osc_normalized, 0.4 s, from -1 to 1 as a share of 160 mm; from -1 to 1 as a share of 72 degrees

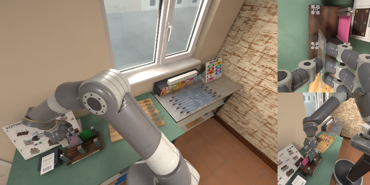R 369 529 293, 11 4 -99, 94 32 12, 0, tips 0 -13 175, 30 9 178, 0 9 177, -30 9 178. Base. Camera 21 145 963, 71 -11 -70, -15 -99 0

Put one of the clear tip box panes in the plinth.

[-0.145, 0.210, -0.030, 0.000, 0.000, 0.000, 1.00, 0.000, 0.000, 0.000, 0.000, 0.000, 0.000, 0.000, 0.000, 0.000, 0.000, 0.000, 0.000, 0.000, 0.000, 0.000]
